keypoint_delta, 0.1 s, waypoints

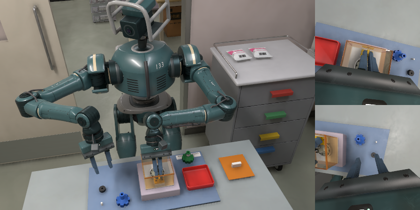R -226 778 669, 13 97 -22, -87 1 -50, 42. L -24 832 672, 8 86 -51, -99 -1 -17, 5. Base. Camera 927, -2 60 80, 100 3 0

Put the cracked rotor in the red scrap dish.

R500500500500500500500500500 L500499500504501501495501499 B500500500
